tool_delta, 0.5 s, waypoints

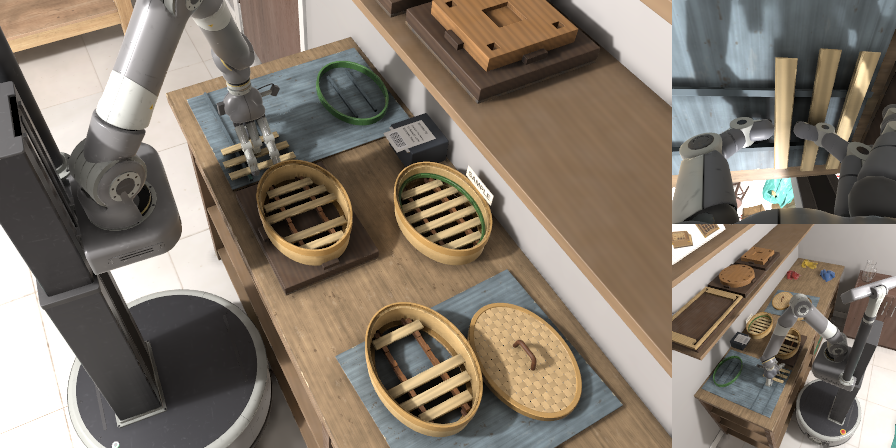R -235 1292 1270, 5 99 -11, 43 -12 -90, 24, tips 0 -25 158, 30 124 157, 0 23 160, -30 124 157. Base. Camera 2134, 0 79 61, 100 0 0

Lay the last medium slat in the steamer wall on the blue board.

R500500500500500498490t500503500i500500500m500495500r500500501 B500500500
